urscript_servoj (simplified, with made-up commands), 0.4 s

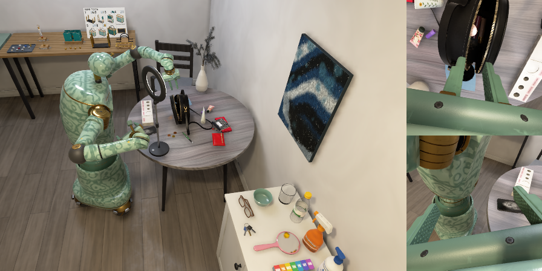R joints 87 113 -67 118 -58 127 -157, 253 -351 295, -30 88 -37, 86 42 30, 110. L joints 132 10 -99 70 -108 108 -71, 605 30 289, 20 -1 -98, -97 10 -20, 27. Torso joints 191. Base. Camera 279 -1529 1306, 25 69 -68, 95 -29 5
right: servoj([1.5167, 1.9808, -1.1736, 2.0677, -1.0092, 2.2197, -2.7478])
right: rq_move(0)
left: servoj([2.3062, 0.1721, -1.7199, 1.2303, -1.8903, 1.8827, -1.2389])
left: rq_move(192)
set_torso([0.191])
set_base([0.000, 0.000, 0.0000])

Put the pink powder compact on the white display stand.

right: servoj([1.5163, 1.9796, -1.1738, 2.0672, -1.0093, 2.2192, -2.7472])
left: servoj([2.2650, 0.1813, -1.7218, 1.2708, -1.9069, 1.8397, -1.1881])
left: rq_move(255)
set_base([0.000, 0.000, -0.0003])
